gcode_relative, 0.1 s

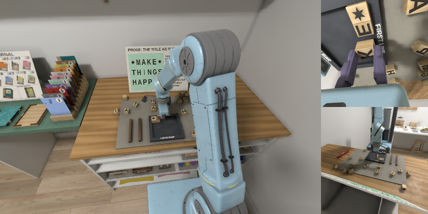R 501 108 72, 0 0 -100, 100 0 0, 29. Camera 20 175 620, 68 -8 -72, -12 -99 0

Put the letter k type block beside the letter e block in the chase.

G91 G1 X0.1 Y-0.1 Z-5.3 A0.0 B0.0 C0.0 S0.0
